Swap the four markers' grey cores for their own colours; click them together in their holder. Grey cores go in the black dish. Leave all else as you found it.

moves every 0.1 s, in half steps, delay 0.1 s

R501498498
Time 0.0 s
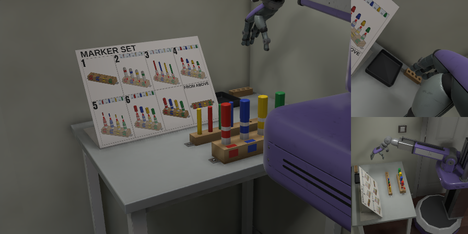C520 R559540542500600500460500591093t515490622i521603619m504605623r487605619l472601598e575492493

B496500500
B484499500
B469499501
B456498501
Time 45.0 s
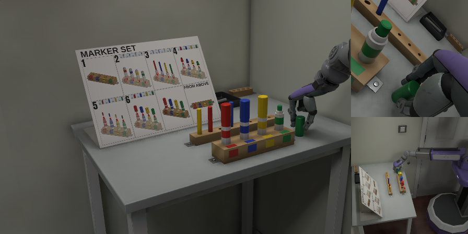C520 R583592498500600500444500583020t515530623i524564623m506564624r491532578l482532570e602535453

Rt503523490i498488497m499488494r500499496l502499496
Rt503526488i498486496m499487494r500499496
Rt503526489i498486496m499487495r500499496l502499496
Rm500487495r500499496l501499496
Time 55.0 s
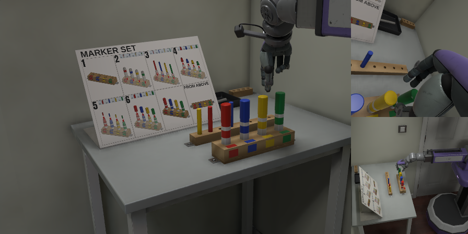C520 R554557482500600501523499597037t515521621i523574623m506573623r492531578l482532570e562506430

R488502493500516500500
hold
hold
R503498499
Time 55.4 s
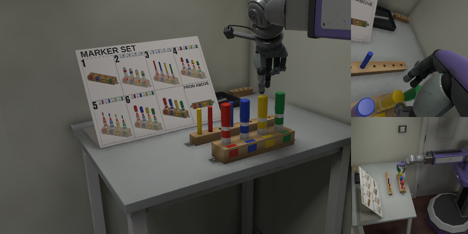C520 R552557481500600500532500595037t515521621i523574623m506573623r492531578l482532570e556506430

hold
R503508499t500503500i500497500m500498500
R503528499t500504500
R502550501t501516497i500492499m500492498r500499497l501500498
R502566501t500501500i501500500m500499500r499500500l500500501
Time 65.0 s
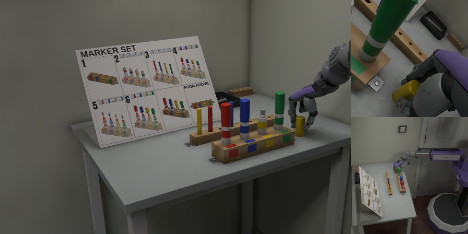C520 R583593497500600500444500583018t515530621i524564623m506563623r492529565l483531557e602536452

Rt500499500m500501500r500500501
Ri500501500m500501500r500500499
Rt500499500i500501500m500502500r500500499
Rt500497500i500503500m500504500
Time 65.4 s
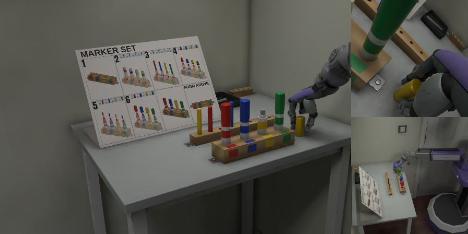C520 R584594498500600500444500583022t515528622i524565623m506565623r492529565l483531557e602537452

Rt500493500i500507500m500508500r500500503l500500502
Rr500499505l500500505
Rt500497500r499502509l500499507
Rr499502507l500501508
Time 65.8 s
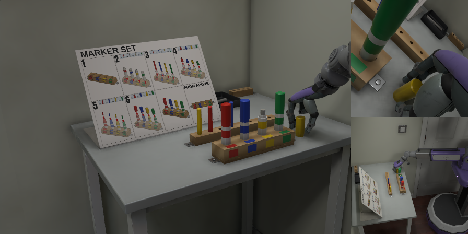C520 R584593498500600500444500583035t515522622i524572623m506572623r492528569l483530560e602537452

Rr499502505
Rr500501503l500501504
Rr500501503
Rl500501502
Rl500501502
Rl500501503
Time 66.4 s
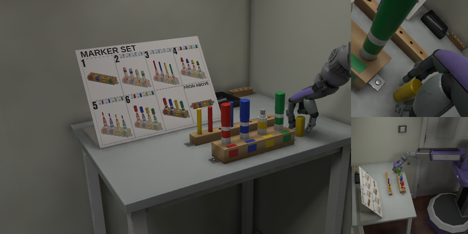C520 R584593498500600500444500583035t515522622i524572623m506573623r492531578l482532568e602537452

hold
R500484500
R500458500
R500428500
R501404498
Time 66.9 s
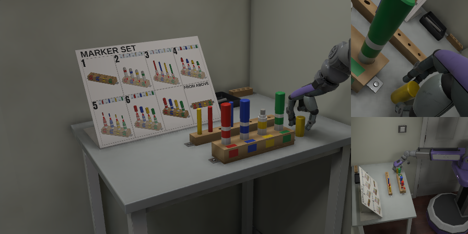C520 R583590498500600500444500583035t515522622i524572623m506573623r492532579l482532570e602533452

R501390498t500503500i500496500m500496500
R501388498m500498500
R486394493t501507499i499494499m500496499r500499496l500500498
R463410480t500501501i500499500m500498500r500500499l500501500
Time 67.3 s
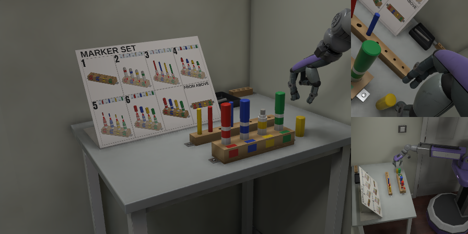C520 R583569498500600500444500583031t515524622i524570623m506571623r492532579l482532570e602516452

R437438465t500501500i500499500l500500501
R418474454t500504499i500498500m500497500r500499498l501500500
R406498448t500501500i500501500m501500500r500499500l500500501
R404506447t500499500
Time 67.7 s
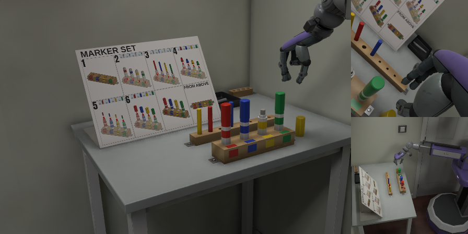C520 R572556491500600500444500583025t515528622i524567623m506568623r492532578l482532570e592505445

R416504453m500501500r500500501
R434502463
R457502475
R481500488
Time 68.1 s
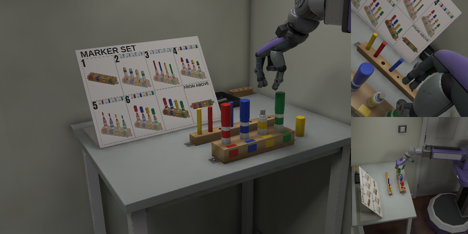C520 R554557482501600500444500583027t515527622i524569623m506568623r492531578l482532570e578506436

hold
hold
hold
R501528498t500501500i500497500m500498500
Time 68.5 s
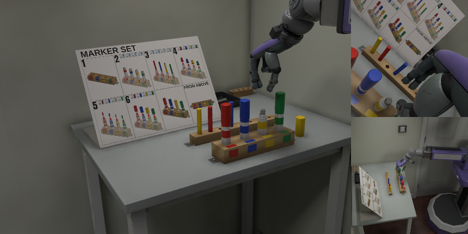C520 R552557481500600500444500583027t515527622i524569623m506568623r492531579l482532570e576506435

R501556498t500502500m500499500r500500499
R501570498t500505499i500496499m500497499r500499497l501500498
R501564498t500502500i500499500m500499500r500500499l500500501
R501548498t500502500i500498500m500498500r500500499l501500500
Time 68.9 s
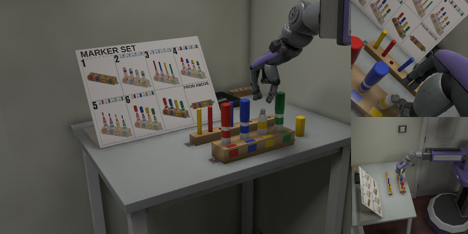C520 R552566481500600500444500583022t515529621i524565623m506567623r492531578l482532570e576514435

R501528498t500499501i500501500m500500501r500501501l500501502
R501510498
R501502498
hold
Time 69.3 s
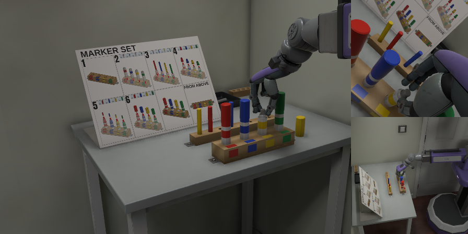C520 R552574480500600500444500583021t515529622i524565623m506566623r492532578l482532570e576520435

Rt500504500i500497500m500496500
Rt500505500i500496500m500494500
Rt500505500i500496500m500494500
Rt500505500i500496500m500494500
